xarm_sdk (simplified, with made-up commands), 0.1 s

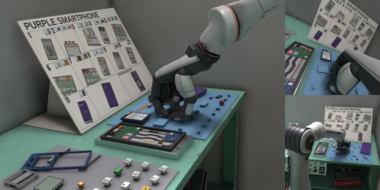R 631 -113 760, 5 9 -99, 96 -28 3, 0, tips 24 51 154, 26 81 157, 9 62 99, -14 58 89, -30 57 80. Base. Camera 281 654 1098, 47 -83 -30, -88 -47 -5
arm.set_servo_cartesian([631.0, -113.1, 760.4, 178.4, -5.7, 74.2])
arm.set_gripper_position(0)
arm.move_thumb(24.4, 50.6, 154.3)
arm.move_index(26.1, 81.5, 156.8)
arm.move_middle(9.0, 61.5, 99.3)
arm.move_ring(-14.0, 57.8, 88.9)
arm.move_little(-30.0, 56.6, 80.2)
base.move(0.0, 0.0, 0.0)

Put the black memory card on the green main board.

arm.set_servo_cartesian([631.0, -113.4, 764.2, 178.5, -5.7, 74.2])
arm.set_gripper_position(1)
arm.move_thumb(24.4, 51.6, 154.3)
arm.move_index(26.5, 78.4, 155.5)
arm.move_middle(8.9, 61.4, 99.9)
arm.move_ring(-14.1, 58.2, 88.0)
arm.move_little(-29.7, 56.5, 79.7)
base.move(0.0, 0.1, 0.0)
